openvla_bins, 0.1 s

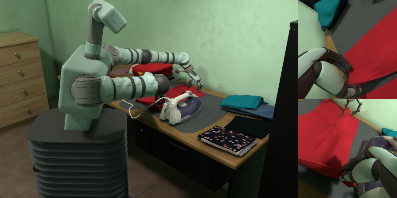R 50 31 1668, -15 82 55, 87 -15 46, 0, tips 12 36 105, 19 44 106, 4 40 105. L 296 -71 1938, 2 83 56, -83 -29 48, 38, tips 13 -14 105, 18 -64 106, 4 -64 105. Camera 788, -1 -91 -42

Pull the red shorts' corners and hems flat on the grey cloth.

128 128 128 128 128 128 0 128 128 128 128 128 128 128 128 128 127 127 128 128 128 128 157 128 128 128 128 128 128 128 129 128
